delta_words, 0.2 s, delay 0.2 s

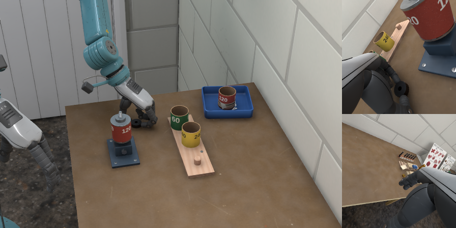R -245 655 694, 0 100 0, 85 0 -53, 96, tips 15 -12 123, 21 106 124, 4 106 125. L -82 916 1138, 0 100 0, -94 0 35, 18, tips 16 -18 107, 18 -60 108, 6 -43 74. Base. Camera 916, 0 61 79, 100 0 0

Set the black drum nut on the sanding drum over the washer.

L right 0 close 18t501491498i501506496m500500497 B500500500
